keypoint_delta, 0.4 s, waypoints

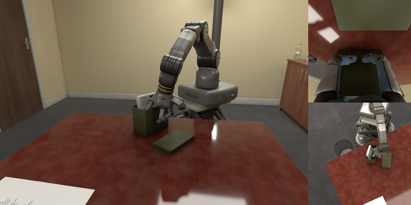R 13 330 766, -21 96 20, -98 -20 -6, 25, tips 0 -19 121, 16 0 120, 0 20 121, -19 0 121. Camera 390, 0 32 95, 100 1 0

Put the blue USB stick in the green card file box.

R500500500514503500487497498t500493502i509500503m500507502r493500502
